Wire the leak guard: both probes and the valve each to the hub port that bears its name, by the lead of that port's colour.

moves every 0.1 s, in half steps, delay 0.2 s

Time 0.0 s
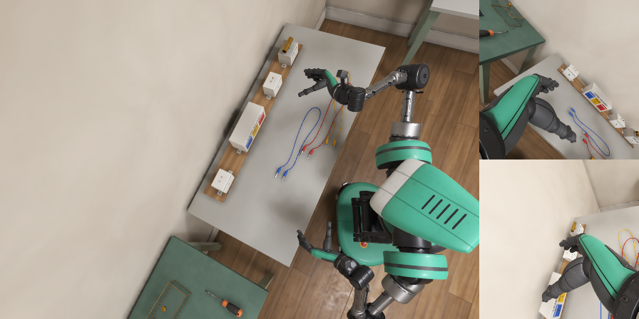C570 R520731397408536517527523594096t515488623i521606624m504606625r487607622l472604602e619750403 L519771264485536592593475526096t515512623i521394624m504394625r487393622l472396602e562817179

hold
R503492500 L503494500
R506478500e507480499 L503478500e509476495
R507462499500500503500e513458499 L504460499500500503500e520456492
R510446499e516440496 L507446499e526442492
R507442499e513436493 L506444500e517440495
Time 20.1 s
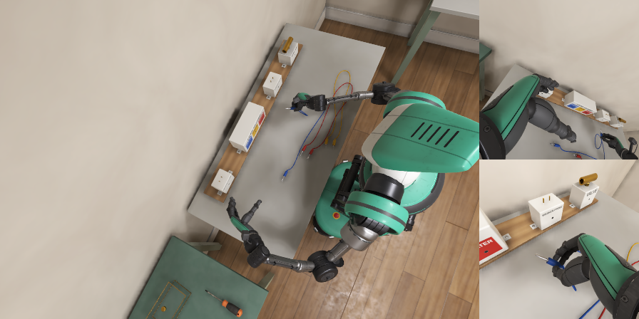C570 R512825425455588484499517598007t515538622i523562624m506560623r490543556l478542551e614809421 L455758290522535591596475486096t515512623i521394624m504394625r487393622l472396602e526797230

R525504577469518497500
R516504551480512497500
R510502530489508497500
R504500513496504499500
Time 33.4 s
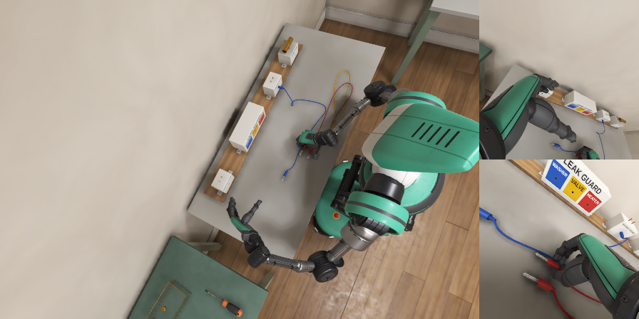C570 R520843374495600496415498553015t515533624i524563625m506562624r490540566l479539559e606808420 L455758290522536591596475486096t515512623i521394624m504394625r487393622l472396602e526797230

Rt501506498i499495499m500498500r500500498l500501498
Rt500501500i500496500m500498502r500501500l500500501
Ri500499500r500500501l500500501
Ri500498500m500502501r500500501l500500501
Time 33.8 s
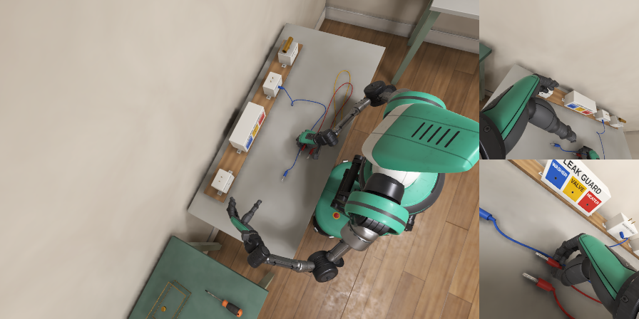C570 R520843374495600496415498553011t515536623i524562626m506562624r490540565l479539558e606808420 L455758290522536591596475486096t515512623i521394624m504394625r487393622l472396602e526797230

Rt501508498i499494498m500498499r500500498l500500499
Rt501515495i499491497m500495498r500500497l501500497
Rt500500501i500498499m500500501r500500501l501500500
Rt500499500i499497499m500501501r500500501l500500501
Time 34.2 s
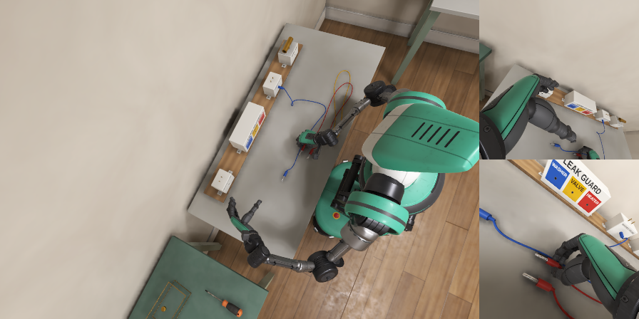C570 R520843374495600496415498553009t515537623i524562626m506562624r490540565l479539559e606808420 L455758290522536591596475486096t515512623i521394624m504394625r487393622l472396602e526797230

Rt501506498i499494499m500498500r500500499l500501500
Rt502514495i498490498m500495499r500500497l500500497
Rt502514495i498490497m500494498
Rr500500497l501500498
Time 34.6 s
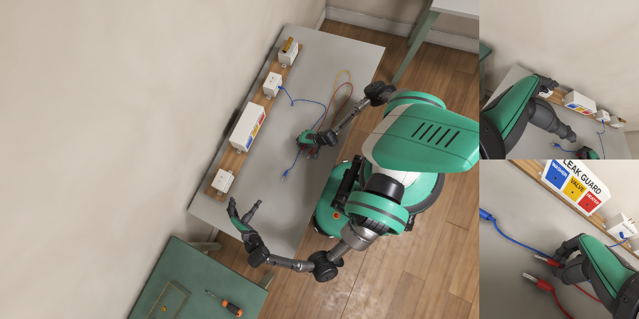C570 R520843374495600496416498553008t515538623i524562626m506562624r490540564l479539558e606808420 L455758290522536591596475486096t515512623i521394624m504394625r487393622l472396602e526797230

Rr500500497l501501498
Rl501501498
Ri498490497r500500497l500500498
R506506497l500500498
R506498497
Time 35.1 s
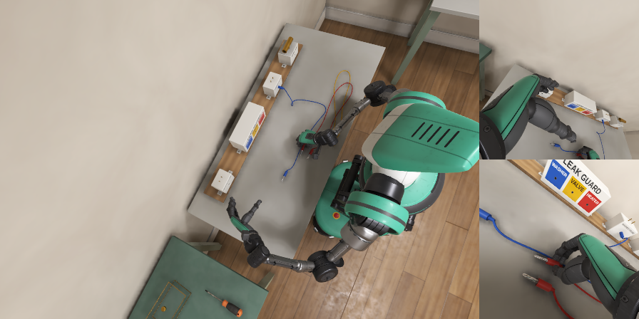C570 R520843374495600496416498553007t515540623i524562626m506561624r490540561l479540555e606808420 L455758290522536591596475486096t515512623i521394624m504394625r487393622l472396602e526797230

R501482499r500501498l500501498e490494504
R494460503499504501500e483490505
R484450507496516507500
R479458507493532513500t502513495m499494498r499501499l500501499
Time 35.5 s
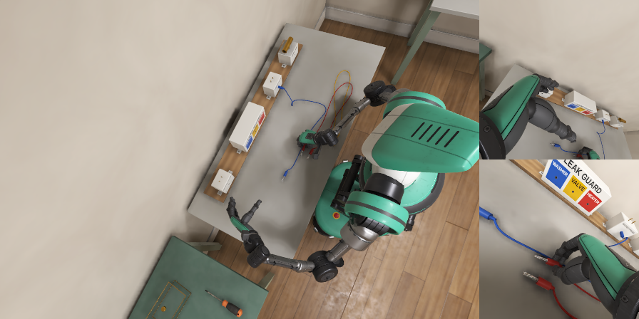C570 R520842374497600495415500553006t515540623i524561626m507561624r490540558l479540553e605808420 L455758290522536591596475486096t515512623i521394624m504394625r487393622l472396602e526797230

R473466507491544520500
R469472505491552525500
R467476507490556527500i499490497r500502499
R466476508487558527500e469520457
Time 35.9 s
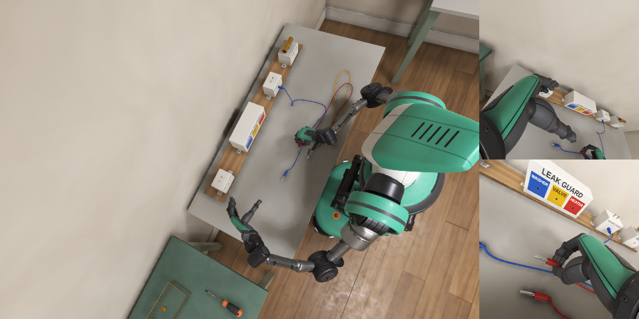C570 R515832375484598492432494573006t515540623i524561626m506560624r490542557l478542551e600810416 L455758290522536591596475486096t515512623i521394624m504394625r487393622l472396602e526797230

R465478507484556524500e465518456
R462482507480556520500e462516450
R460486508474556517500e464516446
R460488508470554515500e465512444
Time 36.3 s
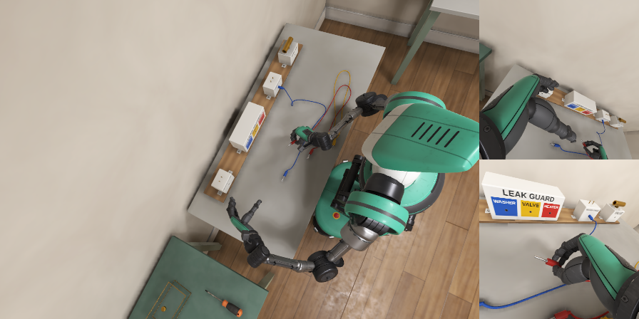C570 R508828377465594493463493593005t515540623i524561626m506560624r490543556l478542551e595813409 L455758290522536591596475486096t515512623i521394624m504394625r487393622l472396602e526797230

R460494508466552511500e467510446
R459498509462550509500
R459500509460548508500
R462502509459546507500
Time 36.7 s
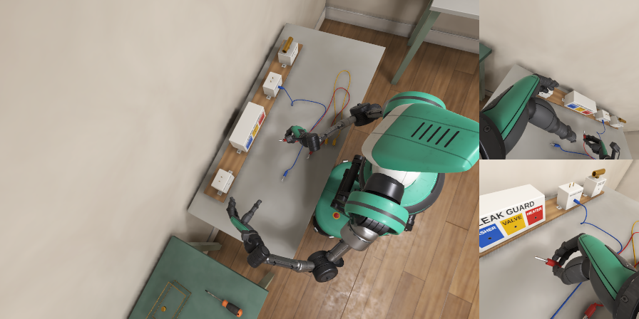C570 R498825379451587489506516599005t514540623i524561626m506560624r490543556l478542551e586816394 L455758290522536591596475486096t515512623i521394624m504394625r487393622l472396602e526797230

R463502511459542507500
R466504508460538505500e475494469
R470506507466532505500e479490490
R476504507472526505500e483488505
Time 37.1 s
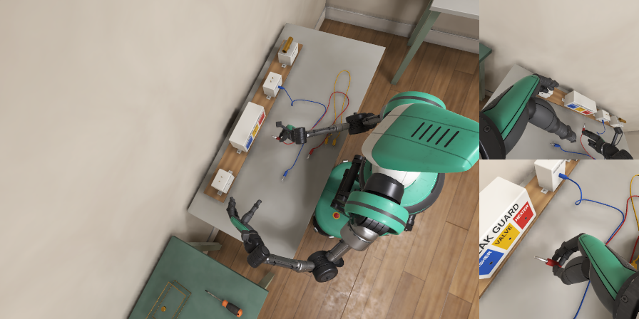C570 R489826381443580481535545582005t514540623i524561626m506560624r490543556l478542551e580816385 L455758290522536591596475486096t515512623i521394624m504394625r487393622l472396602e526797230

R484502507479518504500e489490511
R490502504487510501500e494492511
R496502501493506501500e497494508
hold
